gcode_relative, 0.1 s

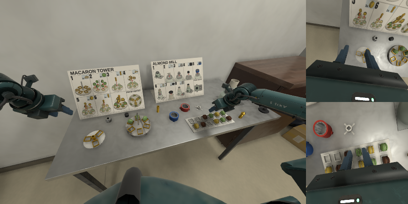R 497 -454 72, 42 3 -91, 9 -100 1, 30. L 478 315 193, 47 0 -88, 0 -100 0, 49. Base. Camera 113 -14 503, 76 -13 -63, -17 -99 0

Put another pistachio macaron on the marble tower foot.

T1 G91 G1 X-0.2 Y-0.7 Z0.1 A0.0 B0.0 C0.1 S29.9
